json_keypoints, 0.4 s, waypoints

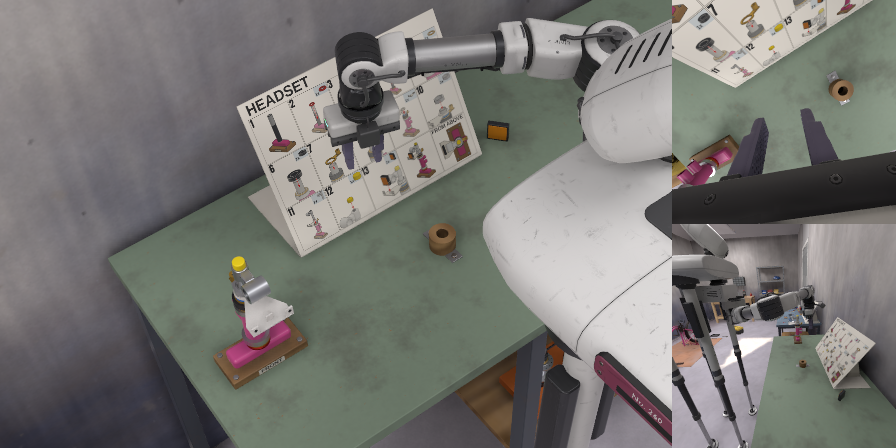R 713 44 242, 12 -4 -99, -30 -95 0, 36. Base. Camera -290 649 1398, 59 -32 -75, -56 -83 -9
{"arm": {"points": [698.4, 48.7, 360.7, 721.3, 71.0, 241.7, 704.3, 17.9, 241.5]}, "base": [0.0, 0.0, 0.000]}

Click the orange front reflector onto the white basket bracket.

{"arm": {"points": [723.2, -98.3, 312.6, 744.7, -68.8, 194.9, 748.4, -124.4, 194.8]}, "base": [0.1, 0.0, 0.000]}
